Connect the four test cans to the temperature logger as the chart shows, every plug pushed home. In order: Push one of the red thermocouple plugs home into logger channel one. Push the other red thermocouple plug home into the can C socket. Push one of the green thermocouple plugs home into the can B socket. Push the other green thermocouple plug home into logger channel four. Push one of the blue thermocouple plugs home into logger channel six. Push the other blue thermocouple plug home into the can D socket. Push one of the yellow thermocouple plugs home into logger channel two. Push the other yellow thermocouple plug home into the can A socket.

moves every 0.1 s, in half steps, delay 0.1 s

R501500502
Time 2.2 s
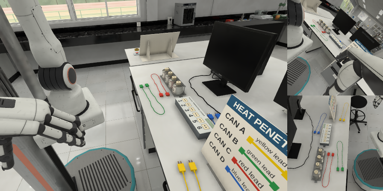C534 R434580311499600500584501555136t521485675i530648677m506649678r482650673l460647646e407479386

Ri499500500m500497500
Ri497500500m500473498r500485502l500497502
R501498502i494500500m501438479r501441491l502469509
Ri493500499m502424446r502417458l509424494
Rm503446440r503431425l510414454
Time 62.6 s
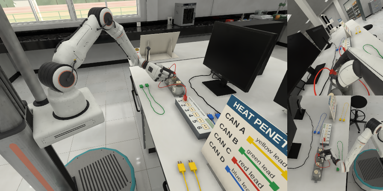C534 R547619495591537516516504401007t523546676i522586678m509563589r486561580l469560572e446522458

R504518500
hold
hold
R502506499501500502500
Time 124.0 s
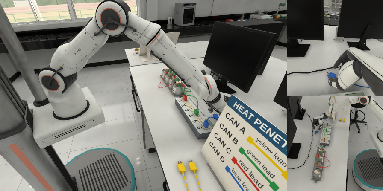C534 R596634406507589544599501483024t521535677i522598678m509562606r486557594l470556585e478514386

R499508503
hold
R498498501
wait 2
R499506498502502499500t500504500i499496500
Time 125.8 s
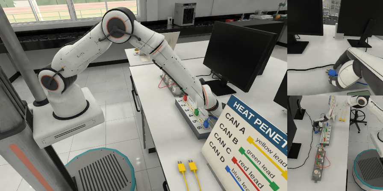C534 R597642406509589545598499482016t523540677i522593678m509562605r486557594l470556585e482519386

Ri500494500
Rt498505500i500494500
Rt498505500i500493500
Rt498505500i501492500
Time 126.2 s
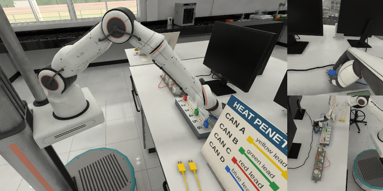C534 R598642406509589545598499482011t524543677i522588679m509562605r486557594l470556585e482519386

Rt498506499i501492499
R493518503499500503500i501493498r500500499
Rt499512496i502488495m500500497r500500496l500500497
Rt499518494i502482493m500499495l501500496
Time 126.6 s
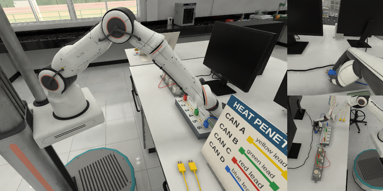C534 R598642405509589545598499481008t524544677i522586679m509562605r486557593l470556584e482519386

Rt499519494i503481493r500500496
R495514502m500500495r499500496l501501496
R495508502i503483495m500500495r499500496
R495500504r500501496l501501497
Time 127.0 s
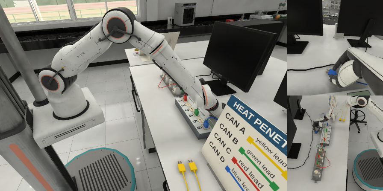C534 R597643406509589545598500481007t524545676i523585678m509562598r486557587l470557579e481519386

R495494504m500500496r500501496l500501497
R496486502t500518495i502482494m500500496r500501496l500501497
R497476499t501516496i502484495m500500496r500501496l500501497
R497468499t501510498i501490497m500500496r500501496l500501497
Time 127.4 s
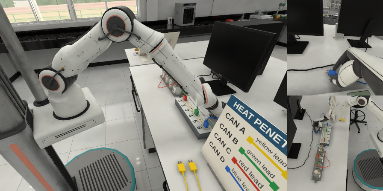C534 R597640406509589545598500481007t522545677i522585678m509562593r486558582l470558575e480518386

R498468501t501509498i501492498m500501497r499501497
R498472501t502509498m500501497r499502498l500501498
R498478501m500502498
R496488502r500502499
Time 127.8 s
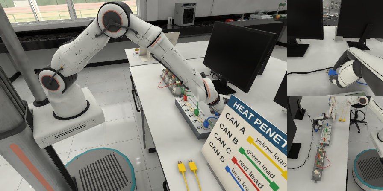C534 R597635406509589545598500481009t522544677i522586679m510563589r486560579l469559572e478515386

hold
hold
hold
R499482503497498499500
R497466508495494498500t501508498i501492498
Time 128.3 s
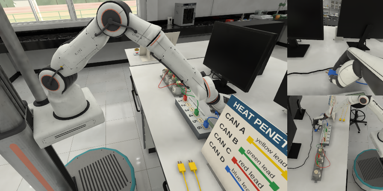C534 R597634406508589545598500482009t523544677i522586679m510564589r486561579l469559572e478514387

R495452524485488496500t501509498l500500501
R493446540473482492500t501508498m500500501r499500501
R491442559461474486500t501509497i501491497
R486446567456468484500t502511497i502490497l501500500
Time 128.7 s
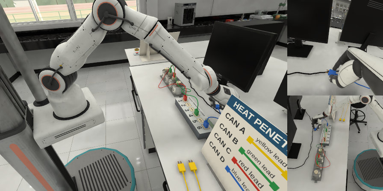C534 R597624412509594532599493493009t523544677i522586679m510564589r485561580l468559573e472507392

R481454567457470482500t502512497i502488497r500501499
R479460562462472482500t502513497i502487496m500500499
R474466560465472480500t501512497i501489496
R471468558467474479500t501510498i501490497
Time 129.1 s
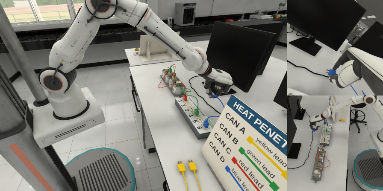C534 R594614425519598504596481520009t523545677i522585679m510564589r486561580l469559572e464500401

R466474556470474481500t501510498i501491498
R465478550475476483500t501508498i501493498
R465480546479476483500t501509497i501491497
R465480544483476481500t501508498m499500501
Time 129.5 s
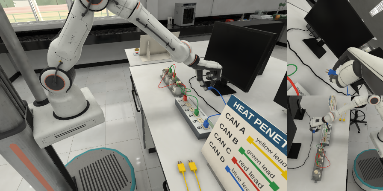C534 R588608436534593487587474542009t524545677i522586679m510564589r486561579l469559572e457495406

R457480547480472480500t501510497
R447480558476464475500t501512497i502490497
R441482561475458474500t501513497i502488497
R439486560476454475500t501514496i502486496
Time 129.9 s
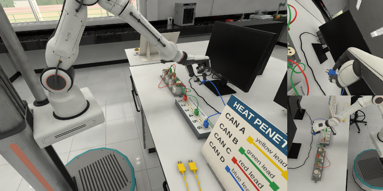C534 R579603448554582482568470566009t524545677i522586678m509564589r486561579l469559572e449491408

R442490556474452476500t501515496i502485496m500500499
R444492553474450476500
R446494547477450477500
R448498545477448477500
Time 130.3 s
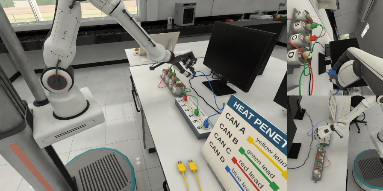C534 R568600461574567490534476591008t524545677i522586679m509564589r486561579l469559572e444488408

R451502543478450479500
R454508540479452481500
R458518534481456482500
R461530526486462484500
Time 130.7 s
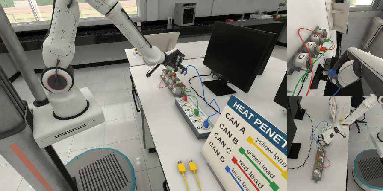C534 R557600472584553509495491599008t524545677i522586679m509564588r486561579l469559572e444488407

R470538515491474489500
R479544503496486495500
R488536499499494498500t501514496i502486495
R491524495t501512497i502488496
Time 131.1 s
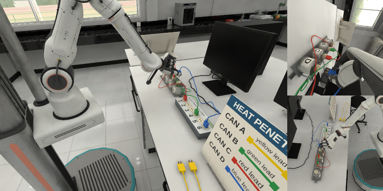C534 R551609476585548520478499597008t524545677i522586679m509564588r486561579l469559572e449491409

R496510495t501511497i502489497
R497504497t500507498i501493498
R499500498m500500501r500500501
Rm500500502l501500501
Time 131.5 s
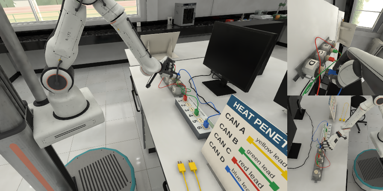C534 R550611476586548520478498597009t524544677i522586679m509564589r486561579l469559572e450492410

Rr500499501
Rm500500502l501499501
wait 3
R498498496
hold
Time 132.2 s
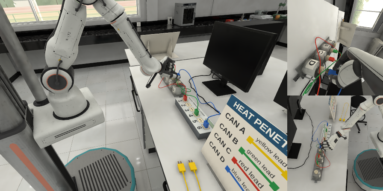C534 R550611476585548520478498597009t524544677i522586678m509564591r486560581l469558574e450492409

hold
R505506502494496496500
R511514504491494493500t500509498i501491498
R508516503493496494500t500510498m500500499r500501499l500501499
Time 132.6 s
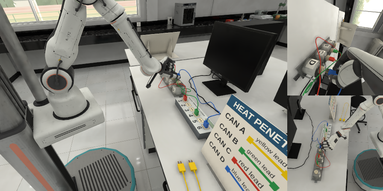C534 R551612476586547521476502597009t524544677i522586678m509564591r486560581l469558574e452493410

R502512499t500509498
R497508497m500500498
R497506497r499500499
R497504499t498509498i501489497
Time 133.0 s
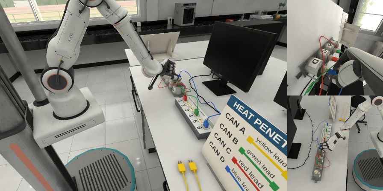C534 R552615476587546521475504597009t524545677i522586679m509564589r486561580l469559573e453494411

R499504498
hold
hold
Rt500511497i502488496
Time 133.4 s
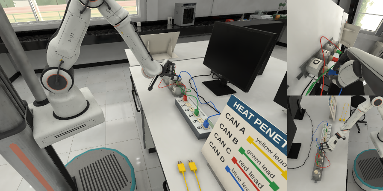C534 R552616476587546521475504597009t522545677i522586679m509564589r485561580l469559573e454494411

Rt500513497i502486496
Rt501515496i503484495
Rt501517495i503483494
Rt501519494i503480493
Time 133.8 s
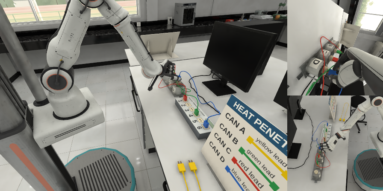C534 R552616476587546521475504597008t522545677i522586679m509564589r485561580l469559573e454494411

R500502496r500501499
R502502495
R500502500
R497504503
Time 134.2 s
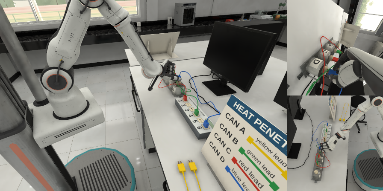C534 R552616476587546521475504597008t522546677i522586678m509564589r485561579l469559572e454494411

R499504498
R501504493
R500504496
R499506503
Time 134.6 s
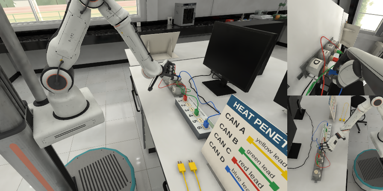C534 R552616476587545521475504597008t521546676i522586679m509564589r485561579l469559572e454495411

R501506497
R502506490
R502506495
R499508503
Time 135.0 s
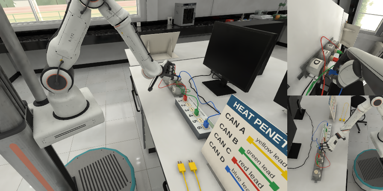C534 R552616476587545521475504597007t521547676i522587679m509564589r485561579l469559572e455495411

R501508497
R502506490
R502506495
R498506501
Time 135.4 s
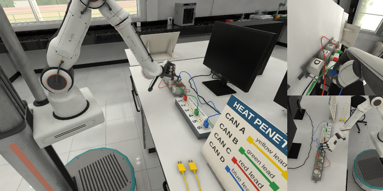C534 R552617476587545521475504597007t521547676i522587679m509564589r485561579l469559572e455495411

R500506500
R502504495
R502504495
hold
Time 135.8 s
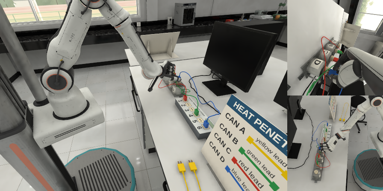C534 R552617476587545521475504597007t521547676i522587679m509564589r485561579l469559572e455495411

hold
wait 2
R499504498t503524492i505472490
R499506498t502526491i505470489
R501508493t503526491
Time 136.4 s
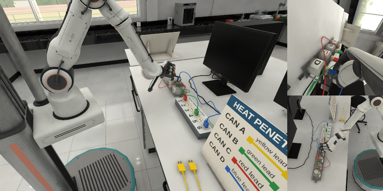C534 R552617476587545521475504597007t521547676i522587679m509564589r485561579l469559572e455495411

R502508490t503526491
R502510495
R500510500
R500512496
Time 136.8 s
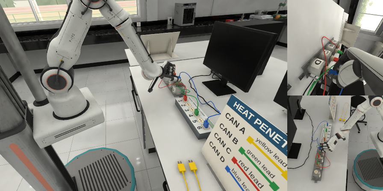C534 R552618476587545521475503597007t521547676i522587679m509563589r485561579l469559572e456496412

R504512489
R504514494
R502514499
R502516495
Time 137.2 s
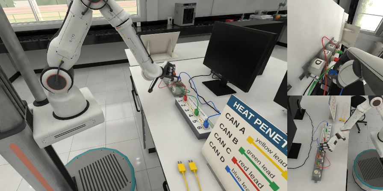C534 R552618476587545521475503597006t521548676i522587679m509563589r485561579l469559572e456496412

R504516489
R504518494
R502514499
R504512498
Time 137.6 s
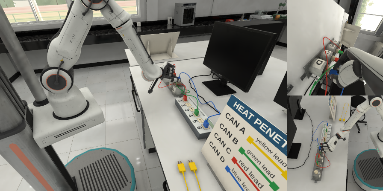C534 R552620475587545521475503597006t519548675i522588679m509563589r485561579l469559572e457497412

R504512494
hold
hold
hold
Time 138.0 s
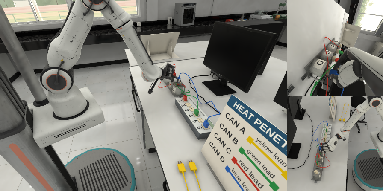C534 R552620475587545521475503597006t519548675i522588679m509563589r485561579l469559572e457497412

R506510493t505529490i506465486
R505510491t505531488i507462484
R505510496t505532488i507461484
R504512500
R505512496
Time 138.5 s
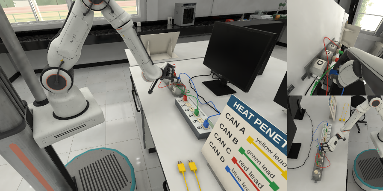C534 R552620475587545521475503597006t520549676i522588679m509563589r485561579l469559572e457497412

R507514491t505532488
R506516493
R504516498
hold
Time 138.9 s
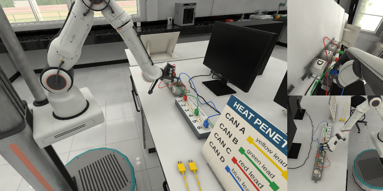C534 R552620475587544522474503597006t520549676i523588679m509563589r485561579l469559572e458497412

R504518494
hold
hold
hold
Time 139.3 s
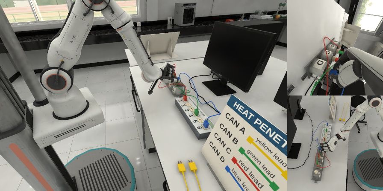C534 R552620475587544522474503597006t519549675i523588679m509563589r485561579l469559572e458497412

R503506497498500501500
R499498498500500500500
R499498498t504522492i504471489m500500503r500499502l501499502
Rt501505498i500490496m500498511r500498505l501498504
Rt501492501i499504499m500499509r501495510l501497510
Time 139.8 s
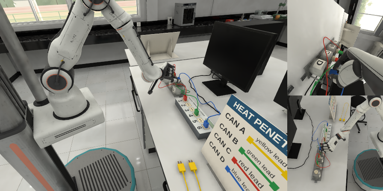C534 R552620475587544522475503597006t521548676i522588679m509562593r486560582l469558574e457497411

Rt501491501i499506499m499499512r500497511l501498506
Rt501490501i499505499
Rt500495500i499504499r500500503l500500502
Rt500499500i500501500r500500502l501499503
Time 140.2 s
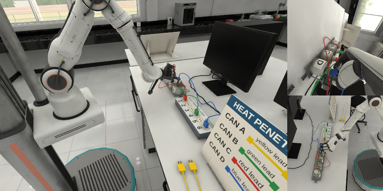C534 R552620475587544522475503597019t521538676i522594678m509561605r486557592l469556581e457497411

R496496500t500501500m500500501l500500502
R486488497i500499500l501500502
R473476492t500496500i499503500
R457460486
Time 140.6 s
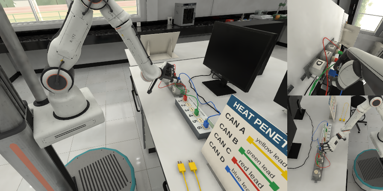C534 R549617474587544522474503597019t521538676i522595678m509561605r486557594l470556584e454494410

R445450478501502502500
R445452454506506513500
R455466426512512523500i500501500
R474484405518520531500
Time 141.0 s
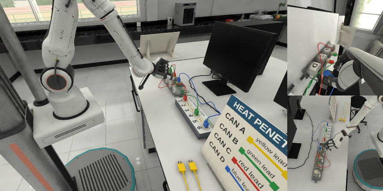C534 R537608465584551520479496598024t521535676i521597678m509562606r486557594l470556584e440486403

R489500394521524539500
R497508392522526541500
R500510389520528541500
R500512391519530540500
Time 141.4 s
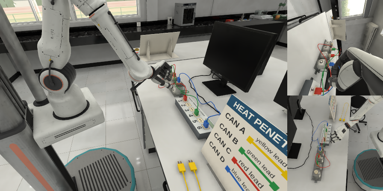C534 R534610441569570516501476597024t521535676i522598678m509562606r486557594l470556584e436484394

R502512390521530539500
R503514387521530539500
R505514387519530538500
R506514384519532538500
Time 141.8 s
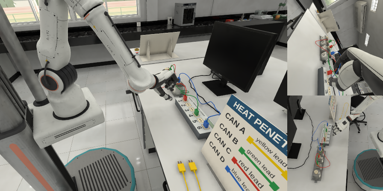C534 R533614417550585517530464589024t521535676i522598678m509562606r486557594l470556584e438484386

R506516384520530537500
R507516381520530537500
R508516383520530537500
R506516379520530537500
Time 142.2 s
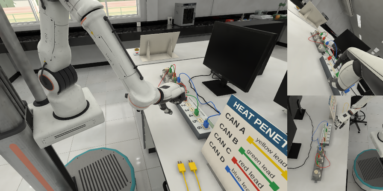C534 R533617392530592524558462572024t521535676i522598678m509562606r486557594l470556584e443488376

R506518379520528535500
R507516381519530533500
R505516382520530535500
R504516380520532535500
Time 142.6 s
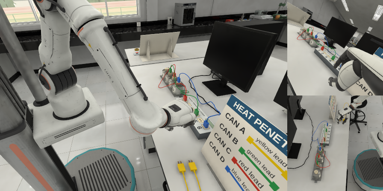C534 R533621370515593534578468554024t521535676i522598678m509562606r486557594l470556584e447493366

R503518383518532536500
R503518387517532534500
R502522394514532533500
R500526410512530527500
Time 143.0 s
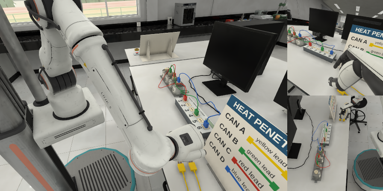C534 R533625343498587549595486527024t521535676i522598678m509562606r486557594l470556584e451503350

R500530426510526524500
R499534444508520518500
R499536463503514512500
R498530481501508506500
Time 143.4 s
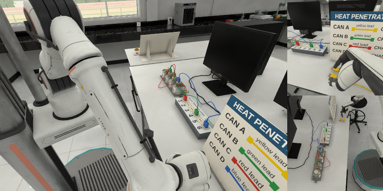C534 R532632331494583556599499512024t521535676i522598678m509562606r486557594l470556584e453511342

R498522495499504503500
R498512501
hold
R500500500
